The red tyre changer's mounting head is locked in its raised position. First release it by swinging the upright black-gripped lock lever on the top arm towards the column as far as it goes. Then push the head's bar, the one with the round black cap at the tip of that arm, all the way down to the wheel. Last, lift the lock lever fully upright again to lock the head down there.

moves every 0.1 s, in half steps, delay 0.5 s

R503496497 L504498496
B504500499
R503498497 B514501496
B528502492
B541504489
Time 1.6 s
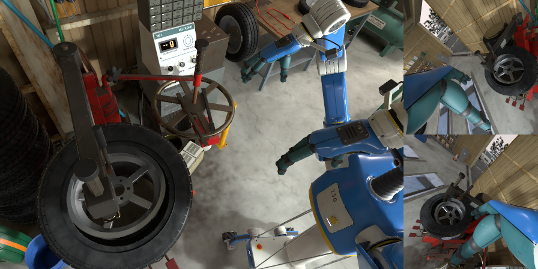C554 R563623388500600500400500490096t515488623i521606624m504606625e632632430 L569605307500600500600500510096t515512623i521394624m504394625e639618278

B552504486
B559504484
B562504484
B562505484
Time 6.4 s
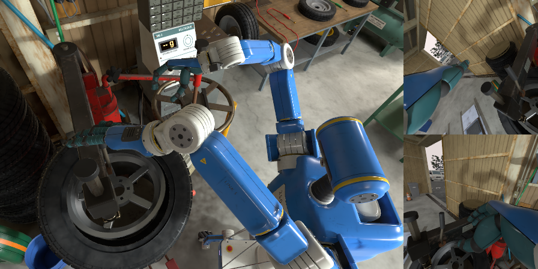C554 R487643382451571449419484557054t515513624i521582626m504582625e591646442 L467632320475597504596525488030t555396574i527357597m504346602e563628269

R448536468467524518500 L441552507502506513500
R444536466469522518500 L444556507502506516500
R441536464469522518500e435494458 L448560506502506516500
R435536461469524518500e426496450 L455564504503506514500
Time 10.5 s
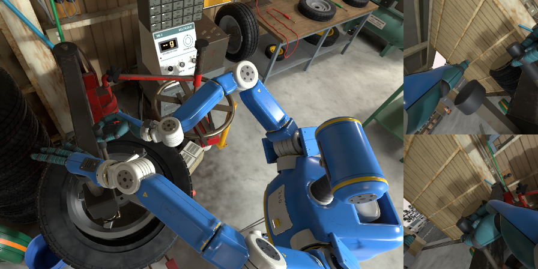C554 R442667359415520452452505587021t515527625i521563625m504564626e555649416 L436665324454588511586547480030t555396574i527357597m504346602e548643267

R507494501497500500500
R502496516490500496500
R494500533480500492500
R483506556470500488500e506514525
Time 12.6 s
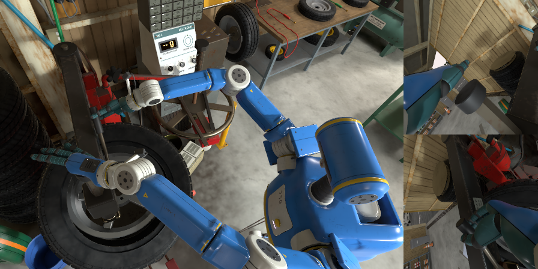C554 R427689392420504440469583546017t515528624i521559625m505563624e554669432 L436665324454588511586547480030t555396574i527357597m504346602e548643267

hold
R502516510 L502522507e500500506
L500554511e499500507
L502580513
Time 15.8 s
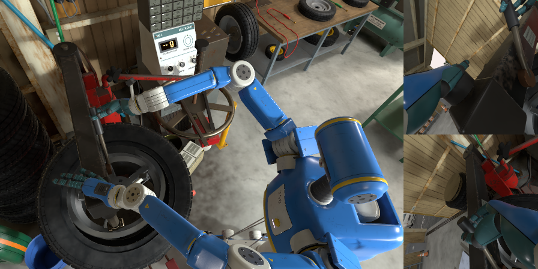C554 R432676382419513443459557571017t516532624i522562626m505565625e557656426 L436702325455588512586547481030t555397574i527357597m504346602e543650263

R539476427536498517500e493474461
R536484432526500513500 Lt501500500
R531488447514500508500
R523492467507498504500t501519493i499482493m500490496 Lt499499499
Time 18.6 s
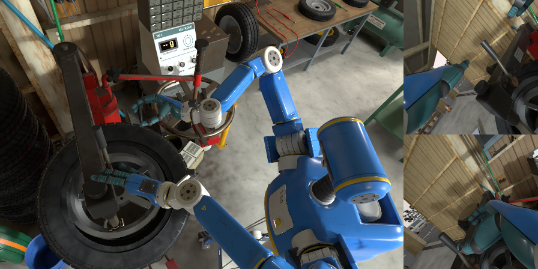C554 R471659374415520451451505587055t515511624i521582625m504582625e578647437 L470678318454588510586547480030t555396574i527357597m504346602e568630246

hold
R503498500
hold
hold
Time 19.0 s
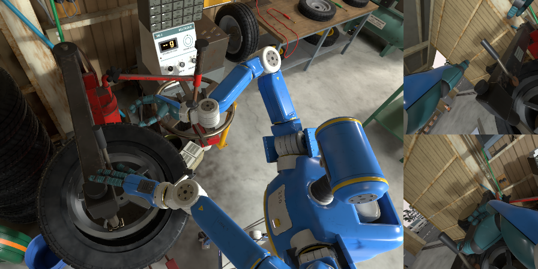C554 R471660374415520451451505587055t515511624i521582625m504582625e578647437 L469678318454588510586547480030t555396574i527357597m504346602e568630246

hold
hold
hold
hold
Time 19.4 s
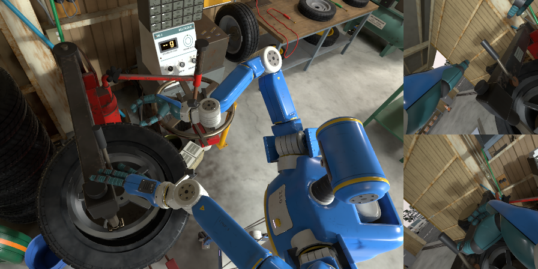C554 R471660375415520451451505587055t515511624i521582625m504582625e578647437 L469678318454588510586547480030t555396574i527357597m504346602e568630246

hold
hold
hold
hold
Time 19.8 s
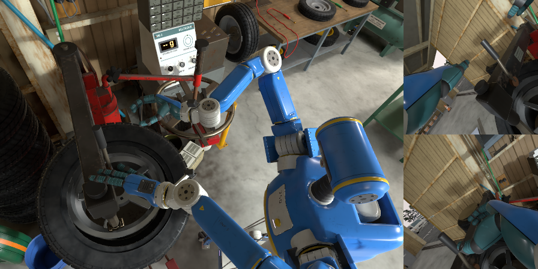C554 R471660375415520451451505587055t515511624i521582625m504582625e578647437 L469678318454588510586547480030t555396574i527357597m504346602e568630246

hold
hold
hold
hold
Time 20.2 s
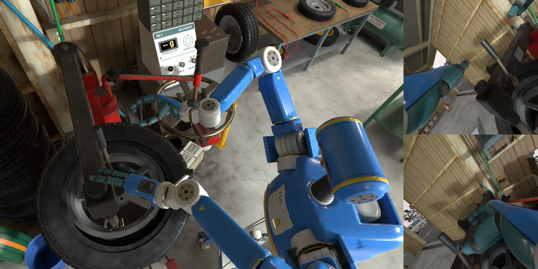C554 R471660375415520451451505587055t515511624i521582625m504582625e578647437 L469678318454588510586547480030t555396574i527357597m504346602e568630246

done
